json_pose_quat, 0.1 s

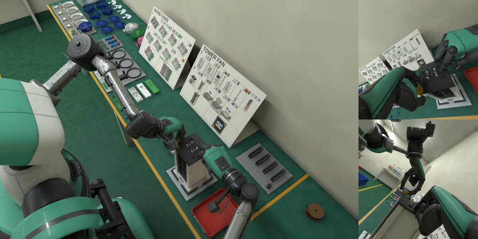R 482 -143 240, 0 72 -70, 0 70 72, 0, tips 21 44 80, 17 49 125, 6 43 75, -10 40 66, -22 39 59. L 433 -60 256, 1 -3 -100, -96 -28 0, 28, tips 15 -26 124, 24 -68 125, 7 -68 125, -10 -42 62, -22 -40 57. Base. Camera 214 -474 985, 31 53 -79, 84 -55 -4
{"right": {"position": [0.482, -0.143, 0.240], "rotation": [0.003, 0.000, 0.921, 0.388], "gripper": 0.000, "thumb": [0.021, 0.044, 0.080], "index": [0.017, 0.049, 0.125], "middle": [0.006, 0.043, 0.075], "ring": [-0.010, 0.040, 0.066], "little": [-0.022, 0.039, 0.059]}, "left": {"position": [0.433, -0.060, 0.256], "rotation": [0.008, 0.800, -0.600, 0.010], "gripper": 0.028, "thumb": [0.015, -0.026, 0.124], "index": [0.024, -0.068, 0.125], "middle": [0.007, -0.068, 0.125], "ring": [-0.010, -0.042, 0.062], "little": [-0.022, -0.040, 0.057]}, "base": [0.000, 0.000, 0.000]}

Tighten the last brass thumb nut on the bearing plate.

{"right": {"position": [0.482, -0.143, 0.233], "rotation": [0.001, 0.000, 0.923, 0.385], "thumb": [0.021, 0.044, 0.081], "index": [0.018, 0.039, 0.121]}, "left": {"position": [0.434, -0.060, 0.255], "rotation": [0.004, 0.898, -0.439, 0.007], "thumb": [0.016, -0.027, 0.124], "ring": [-0.010, -0.042, 0.064], "little": [-0.021, -0.040, 0.058]}}
